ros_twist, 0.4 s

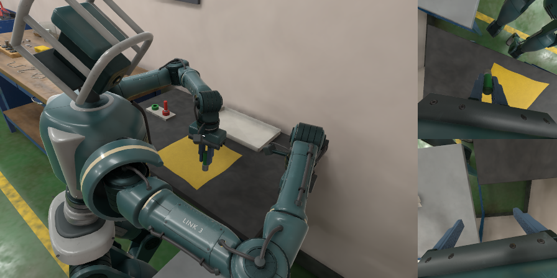R 419 -346 179, 0 -1 -100, 86 50 -1, 110. L 324 -64 156, -1 0 -100, -50 87 1, 17. Base. Camera -10 -664 710, 41 72 -57, 88 -47 4

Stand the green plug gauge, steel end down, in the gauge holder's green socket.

right_twist: {linear: {x: 0.000, y: 0.000, z: 0.000}, angular: {x: 0.00, y: 0.00, z: 0.00}}
right_gripper: {position: 0.110}
left_twist: {linear: {x: -0.001, y: 0.000, z: 0.001}, angular: {x: 0.00, y: 0.00, z: 0.00}}
left_gripper: {position: 0.000}
cmd_vel: {linear: {x: 0.003, y: 0.002}, angular: {z: 0.074}}
